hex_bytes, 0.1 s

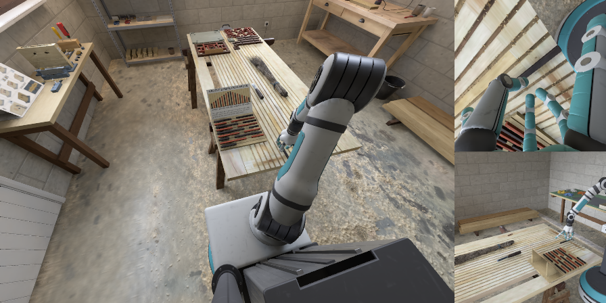R 340 740 524, 3 100 2, -99 3 -17, 21, tips 0 -19 147, 113 -37 129, 10 15 147, -11 15 146, -113 -37 129. Base. Head -15 56. Camera 1538, 0 83 56, 100 0 0

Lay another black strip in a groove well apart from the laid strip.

7DA8A17EB7FA8058E6DE3800800800800800800800800800800800800800800800800800800800800
